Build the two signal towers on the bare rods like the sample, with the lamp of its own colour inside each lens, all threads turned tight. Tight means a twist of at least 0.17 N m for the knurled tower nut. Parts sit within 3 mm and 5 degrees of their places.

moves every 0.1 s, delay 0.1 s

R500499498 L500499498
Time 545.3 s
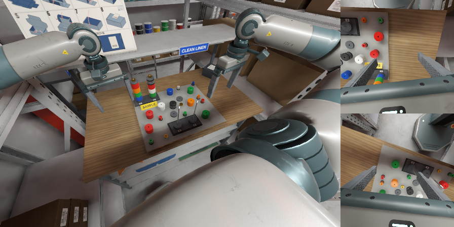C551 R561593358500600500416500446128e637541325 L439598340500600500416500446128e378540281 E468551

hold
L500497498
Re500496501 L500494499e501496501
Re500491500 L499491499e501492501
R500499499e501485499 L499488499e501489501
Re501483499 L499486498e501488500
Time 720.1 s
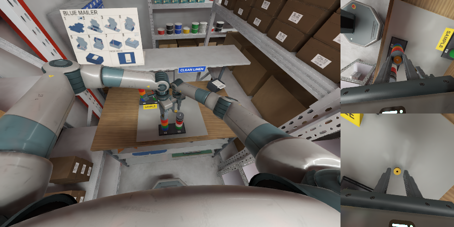C554 R512691395500600500588500547040e567605331 L490650351500600500440500580034e411561330 E495554

L500499498500432500500
L500499499500429500500
L500499499500428500500
L500499499500428500500
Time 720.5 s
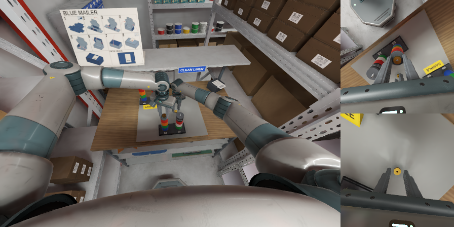C554 R512691395500600500588500547040e567605331 L491650351500600500401500516034e410564330 E495554

L500499499500428500500
L500499499500428500500
L500499499500428500500
L500500498500428500500
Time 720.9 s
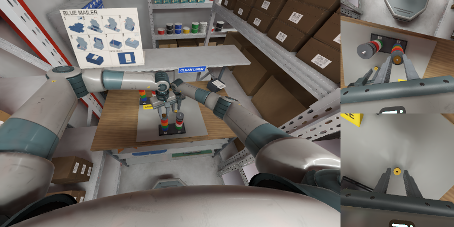C554 R512691395500600500588500547040e567605331 L491650352500600500415500447034e410567329 E495554

L500499499500428500500
L500499499500428500500
L500499499500428500500e500510498
L500499498501428500500
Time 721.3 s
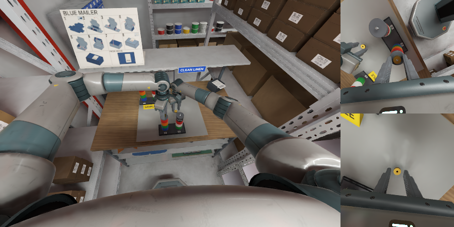C554 R512691395500600500588500547040e567605331 L491650351500600500482500402034e410571329 E495554

L500499499501428500500
L500499498500428500500
L500499499500428500500
L500499499500428500500
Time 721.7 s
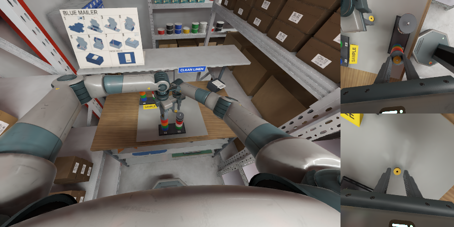C554 R512691395500600500588500547040e567605331 L490649351500600500567500426034e409576327 E495554

L500500499500428500500
L500499499500428500500
L500499498500428500500
L500499498500428500500
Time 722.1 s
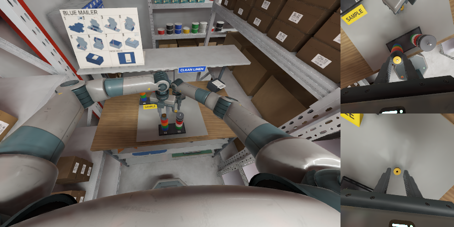C554 R512691395500600500588500547040e567605331 L490649351500600500600500499034e409581326 E495554

L500500499500428501500
L500499499500428501500
L500500499500431501500
L500499499501442500500
